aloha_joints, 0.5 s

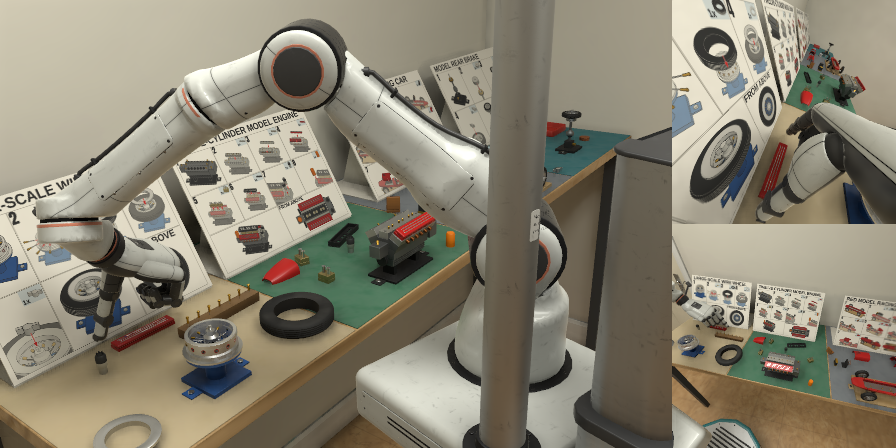R joints -45 42 84 -65 85 125, 609 327 49, 26 5 -96, 19 -98 0, 96, tips 22 -14 176, 22 145 177, 9 62 105, -14 57 94, -30 55 84. Torso joints 527. Base. Camera -469 675 641, 75 -54 -38, -60 -80 -5
[-0.790, 0.727, 1.472, -1.137, 1.477, 2.174, 0.71, 0.022, -0.014, 0.176, 0.022, 0.145, 0.177, 0.009, 0.062, 0.105, -0.014, 0.057, 0.094, -0.030, 0.055, 0.084, 0.527, 0.000, 0.000, 0.000]

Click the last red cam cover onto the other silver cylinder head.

[-0.787, 0.776, 1.477, -1.121, 1.418, 2.228, 0.71, 0.021, -0.014, 0.176, 0.022, 0.146, 0.177, 0.009, 0.062, 0.105, -0.014, 0.057, 0.094, -0.030, 0.055, 0.085, 0.527, 0.000, 0.000, 0.000]
